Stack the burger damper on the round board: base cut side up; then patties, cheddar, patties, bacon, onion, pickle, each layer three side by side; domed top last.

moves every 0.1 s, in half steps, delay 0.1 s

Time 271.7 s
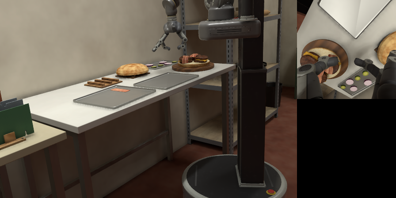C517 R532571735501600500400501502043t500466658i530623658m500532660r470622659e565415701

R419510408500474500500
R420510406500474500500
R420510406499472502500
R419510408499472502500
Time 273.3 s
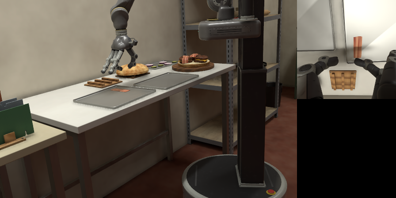C517 R460580652501600500432501427043t500466658i530623658m500532660r470622659e521433672

R464536459499488502500
R482528478499494502500
R494512494
hold
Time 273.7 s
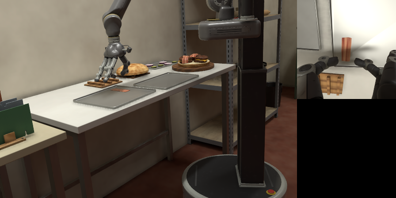C517 R453587644501600500438500421043t500466658i530623658m500532660r470622659e512443667

hold
hold
R500514500502500501500
R500532500
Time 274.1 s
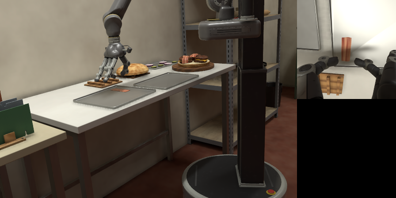C517 R453587644500600500438500422043t500466658i530623658m500532660r470622659e512443667

R500550500
R502560501
R500554500
R500540500
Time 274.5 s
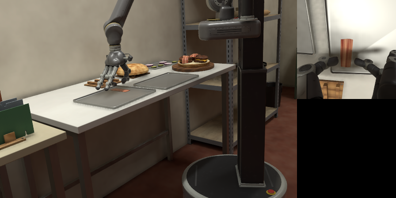C517 R453599644501600500438501422043t500466658i530623658m500532660r470622659e508449666

R500526500
R502520501
R500510500
hold
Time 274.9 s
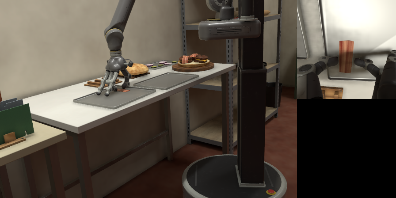C517 R453604644500600500438501422043t500466658i530623658m500532660r470622659e505454665

Ri500502498
Rt500506500m500496500r500502498
Rm500495500
R500502500t500506500i500502498m500495500
Rt500504500i500502498m500495500r500503497
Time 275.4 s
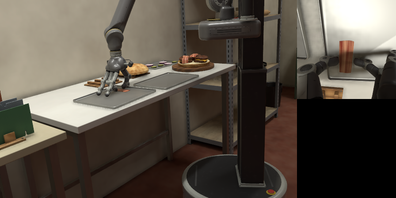C517 R453604644500600501438501422037t500469658i530623659m500529660r470622660e505454664

Rt500503500m500495500
Rm500495500
Rt500503500m500495500
Rt500503500m500495500
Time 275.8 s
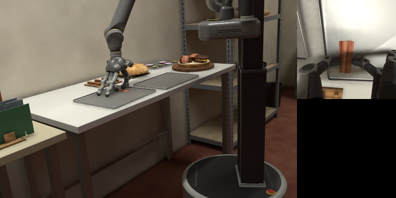C517 R453605644500600500438501422027t500473658i530622659m500523660r470621660e504454665

Rt500504500m500495500
Rt500504500m500495500
Rt500504500m500495500
Rt500504500m500495500
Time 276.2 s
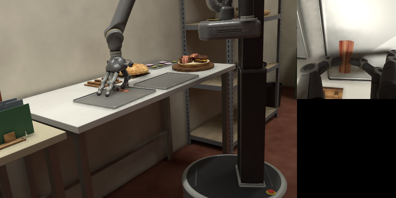C517 R453605644500600500438500422019t500476658i530622659m500518660r470621660e505454665

Rt500504500m500494500
Rt500504500m500495500
Rt500504500m500494500
Rt500505499m500494499
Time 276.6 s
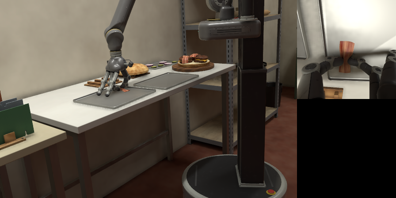C517 R453605644500600500438500422009t500480658i530622659m500512661r470621660e505454665

Rt500505500m500494499
Rt500505500m500494499
Rt500504500m500494499
Rt500501499i500502498m500496498
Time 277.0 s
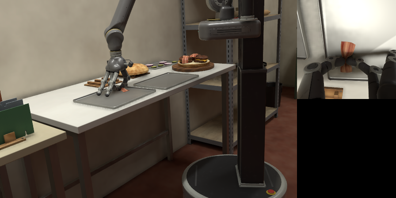C517 R453604644500600500438500422001t500484658i530622659m500509661r470621660e505454665

Rt500504497i500499500m500492495r500501499
Rt500506496i500496504m500489493r500497503
Ri500493505r500493505
Ri500493506m500489494r500492506
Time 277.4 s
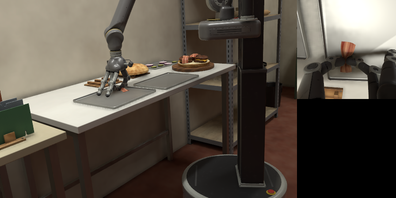C517 R453604644500600500438500422001t500484658i530619662m500508661r470619662e505454665

Ri500492506r500492506
Ri500492506r500492506
R502504504503498499500i500492505r500492505
R502504504i500492505r500493505
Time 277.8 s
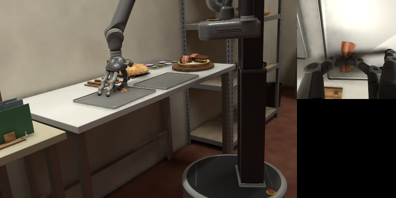C517 R453604644499600499438499422000t500484658i530615666m500508661r470615666e505453665

Ri500492505r500493505
Ri500492505r500492505
R502504504i500492505r500495503
R502502504i500492505
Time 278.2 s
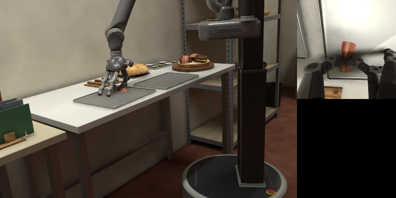C517 R453604644498600499439498421000t500484658i530612667m500508661r470612668e505453665

R502500504i500492505r500493504
R502498501i500492505r500492505
R502496501i500492505r500492505
R501490503i500492505r500492504
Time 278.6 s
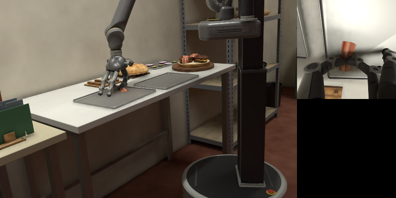C517 R453603644499600499439499421000t500484658i530608669m500508661r470608670e505453665

R501474503i500493504r500494503
R502460501501500498500r500495502
R500452500i500497501r500495502
R500454500i500497501r500495502
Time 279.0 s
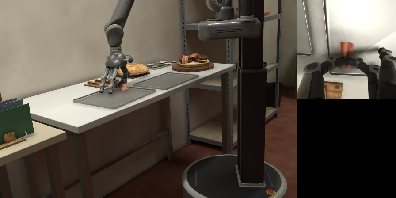C517 R453598644500600500439500421000t500484658i530601674m500508661r470600674e508449666

R500472500i500497501r500496502
Ri500496501
Ri500497501
hold
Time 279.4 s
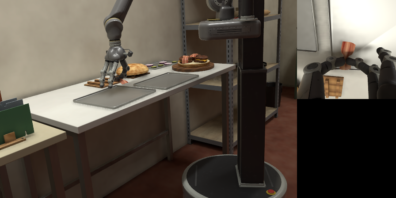C517 R453592644500600500439500421000t500484658i530596676m500508661r470595676e510445666

hold
hold
hold
hold
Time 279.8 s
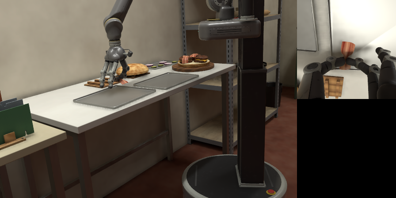C517 R453592644500600500439500421000t500484658i530595676m500508661r470595676e510445666

hold
R508484507500508500500
R517468514500518500500
R531456527500530500500
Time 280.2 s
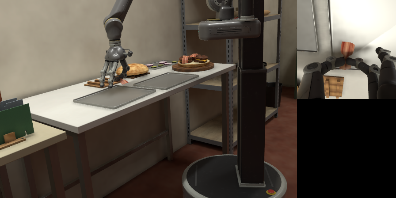C517 R454591645500600500437500423000t500484658i530595676m500508661r470595676e511444666

R544456537500542500500
R548466541500548500500
R550480545500550500500
R552490546500552500500
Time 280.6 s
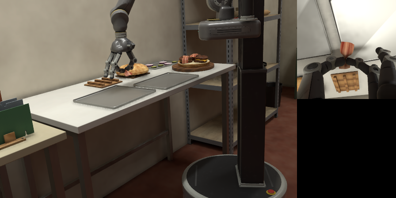C517 R462582652499600500417499444000t500484658i530595676m500508661r470595676e520434668

R552492546501552498500
R552494546499552497500
R552494546498552499500
R552494546500552500500
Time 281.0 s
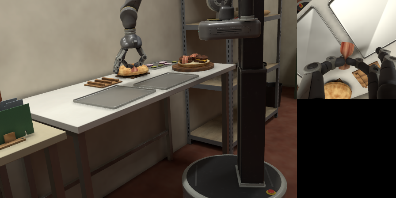C517 R474580662500600500402500482000t500484658i530595676m500508661r470595676e527427669

R552492546501550498500
R553492544501550498500
R552494546501552498500
R552494546500552500500
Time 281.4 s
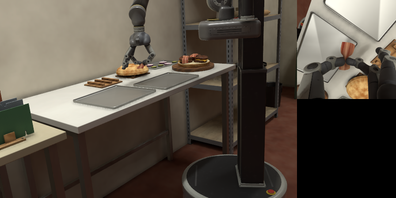C517 R485578672500600500402500521000t500484658i530595676m500508661r470595676e533422670

R550494545500552500500
R552494546501552498500
R552494546501550498500
R552494546500550500500
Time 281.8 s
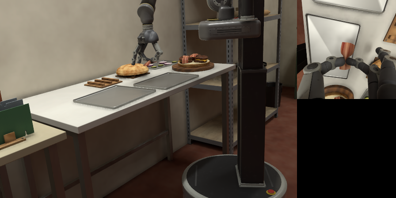C517 R497577682500600500419500559000t500484658i530595676m500508661r470595676e539419672

R552492546500552500500
R552492546500552500500
R550494545500552500500
R552494546501552498500
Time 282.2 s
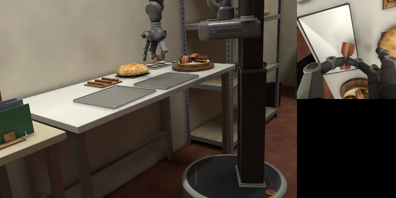C517 R509575692500600500448500586000t500484658i530595676m500508661r470595676e545416675

R552494546501550498500
R552494546500550500500
R552494546500552500500
R552494546501552498500
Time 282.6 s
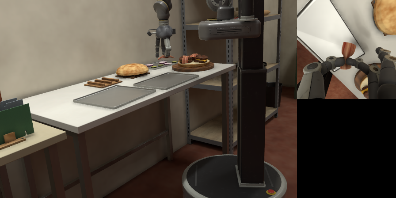C517 R520574703500600500486500599000t500484658i530595676m500508661r470595676e550414678

R552494546501552498500
R550494545501552498500
R549494547501550498500
R551494548501550498500
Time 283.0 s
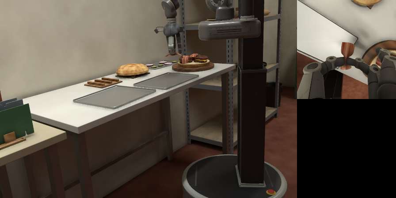C517 R532572713500600500526500596000t500484658i530595676m500508661r470595676e554413680

R552494546500552500500
R552494546500552500500
R553494544503552499500
R553494544503550499500
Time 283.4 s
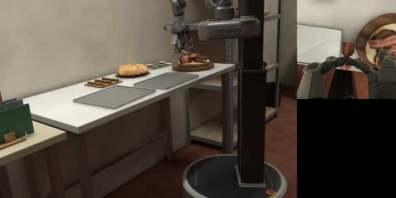C517 R543571723500600499562501578000t500484658i530595676m500508661r470595676e558412684

R551494543500550500500e514502520
R552494546500552500500
R552494546501552498500
R550494545501552498500
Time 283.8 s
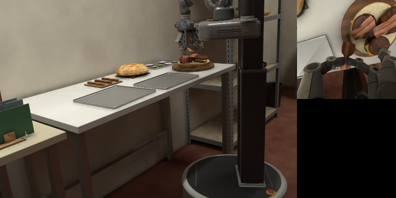C517 R555569733499600500588501548000t500484658i530595676m500508661r470595676e560412688

R550494545501550498500
R552494546501550498500
R552494546500552500500
R550494545500550500500
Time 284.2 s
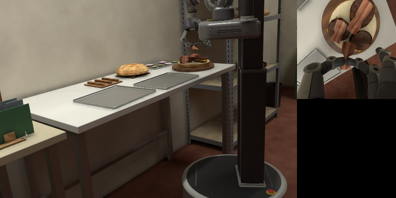C517 R567568743500600500600500509000t500484658i530595676m500508661r470595676e560414693

R545494542501546498500
R533504531501534498500
R522512517501522498500
R511508509
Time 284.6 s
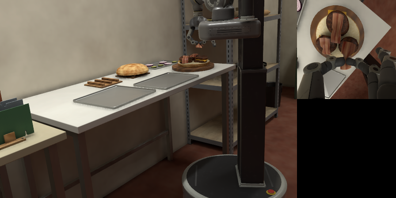C517 R577568752500600500597500475000t500484658i530595676m500508661r470595676e558417699

hold
R498500499500500500500
hold
R500500500
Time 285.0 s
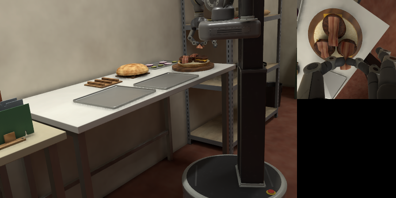C517 R578569753500600500596500471000t500484658i530595676m500508661r470595676e557418701

hold
hold
hold
hold
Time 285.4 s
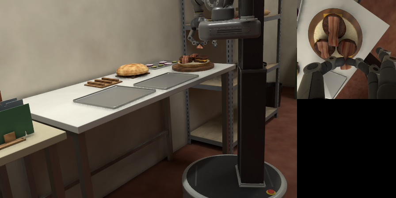C517 R578569753500600500596500471000t500484658i530595676m500508661r470595676e557418701

hold
hold
hold
hold
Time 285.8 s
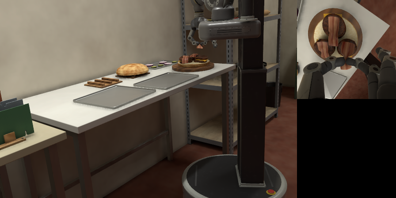C517 R578569753500600500596500471000t500484658i530595676m500508661r470595676e557418701

hold
hold
hold
hold
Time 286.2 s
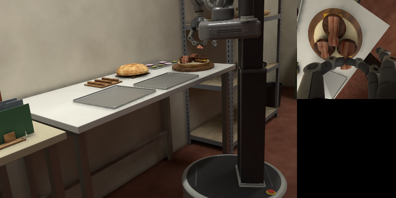C517 R578569753500600500596500471000t500484658i530595676m500508661r470595676e557418701

hold
hold
hold
hold
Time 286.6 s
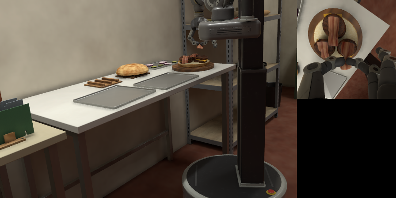C517 R578569753500600500596500471000t500484658i530595676m500508661r470595676e557418701

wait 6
R502502501499500502500
R503508506488500505500
R504514514477500508500
R505522524466500511500
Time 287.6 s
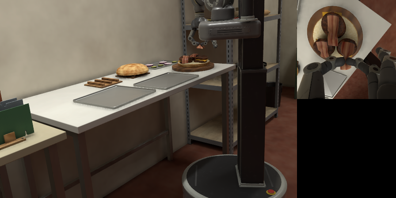C517 R578570754498600494596500471000t500484658i530595676m500508661r470595676e556420703

R506530526461500512500
R505536519466500511500
R501536510479500509500
R499532495491500504500
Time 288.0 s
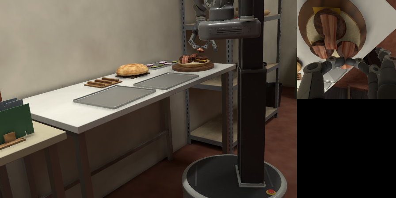C517 R579577758491595469596500471000t500484658i530595676m500508661r470595676e555433723

R496526484
R492522477
R492518477503500499500
R496514484508500498500
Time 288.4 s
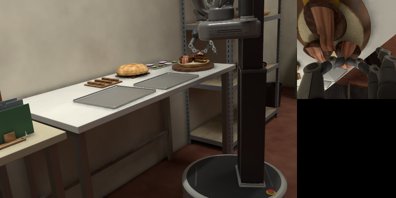C517 R578582754490594467596500471000t500484658i530595676m500508661r470595676e554438728

R497508489514500496500m500490494
R499502495t500500499i500508496m500498497r500508496
Rt500490501i500517491m500512499r500519490
Rt500483501i500522487m500522499r500522486
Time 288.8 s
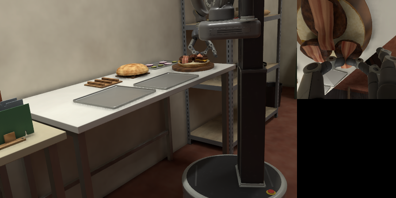C517 R577584752491596473596501471001t500484657i530599674m500508660r470599674e553436725

Rt500484502i500517489m500521501r500520486
Ri500514489r500511491
Rr500509492
hold
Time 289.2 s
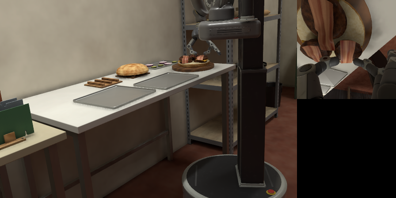C517 R577584752491596473596500471038t500468659i530621660m500530660r470621660e553436725

Rt500499499r500503497
Rr500505496
hold
Rr500503497
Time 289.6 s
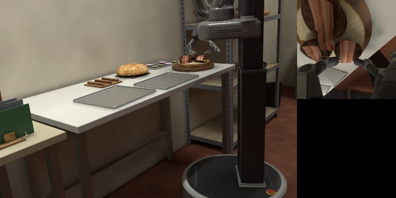C517 R577584752491596473596500471041t500467658i530624657m500530661r470623658e553436725

hold
hold
hold
R501486498504500498500
R501468498508500498500
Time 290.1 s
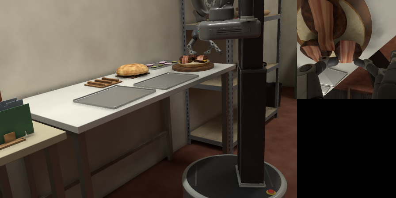C517 R577584752492596473596500471041t500466658i530624657m500530661r470625657e553436725

R500456496520500493500
R499450495531500490500t500497500m500504500
R496448495534500489500t500493506m500508506
R496454500528498491500
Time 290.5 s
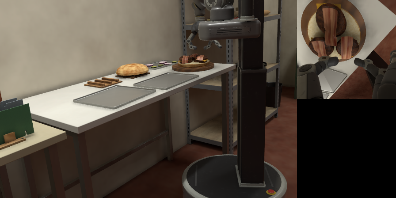C517 R577574752497600491596500471044t500465658i530624657m500533661r470625657e554425712

R485474514515494495500m500504504
R472492532504490498500
R451508557500484500500
R434516575500476500500e470534540
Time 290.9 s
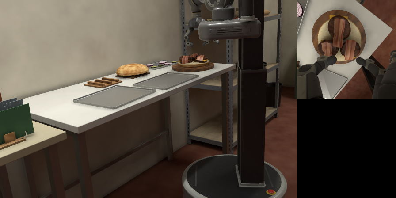C517 R573569757500600501597500477056t500459665i530624657m500538666r470625657e554419701

R425520586500472500500e466542547
R421522593499472502500e461550549
R418522596501472503500e462554550
R418522596502470501500
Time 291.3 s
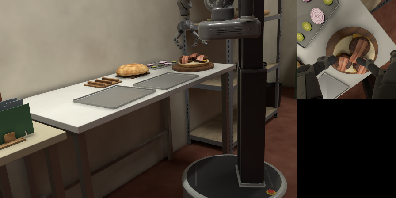C517 R556574777500600500600500498055t500460664i530624657m500538666r470625657e545429711

R418522596502470501500
R419524594501470503500
R424530588501472503500
R434538580502476504500
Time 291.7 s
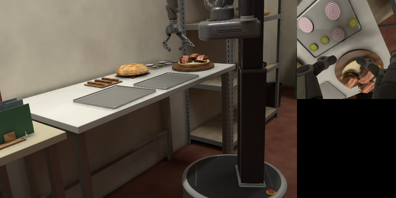C517 R538579798500600499598500521055t500460664i530624657m500538666r470625657e538443722

R454540557503484502500
R472536532502490501500
R489520515
hold
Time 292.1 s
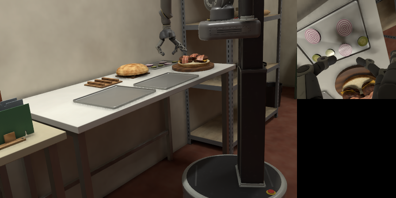C517 R529587808500600499595500532055t500460664i530624657m500538666r470625657e535457730

hold
R501498498502500501500
hold
R500500500
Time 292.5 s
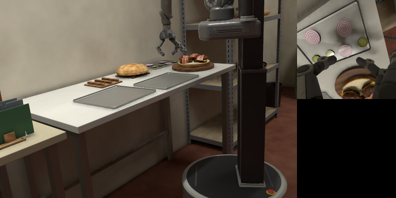C517 R529587808499600500595501531055t500460664i530624657m500538666r470625657e535457731

R500504500
R498522499
R498544496
R496560495
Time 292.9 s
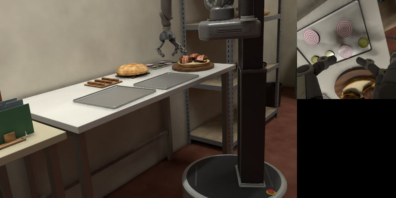C517 R529591808499600500595501532055t500460664i530624657m500538666r470625657e535458731

R498564496
R499550497
R500530500
R500514500
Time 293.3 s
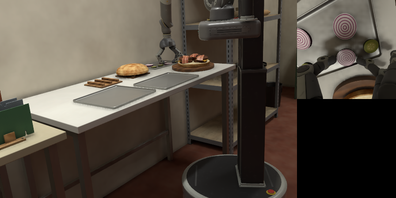C517 R528603808499600500595501532055t500460664i530624657m500538666r470625657e533466735

hold
hold
R500502500
Rt500502498m500496494
R500504500t500505494m500495494
